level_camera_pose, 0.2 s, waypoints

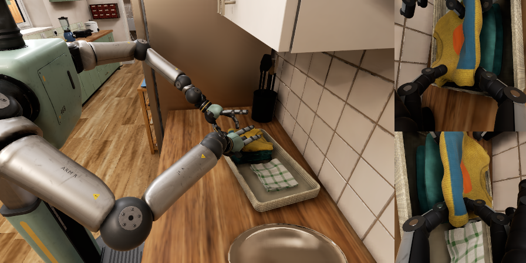R 159 536 695, 52 56 65, 65 -75 12, 5, tips 0 -14 144, 23 86 142, 0 8 145, -23 78 145. L 134 524 797, 71 57 -41, -67 74 -13, 37, tips 0 28 145, 23 -103 129, 0 -27 147, -23 -103 129. Base. Camera 1524, -2 55 84, 100 4 0
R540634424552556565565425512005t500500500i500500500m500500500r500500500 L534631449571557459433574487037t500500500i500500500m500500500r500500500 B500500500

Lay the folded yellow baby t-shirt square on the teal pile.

R540634424552556565565425512000t500507497i500501500m500491497 L532630450571557459433574487040t500501500i500501500m500499500
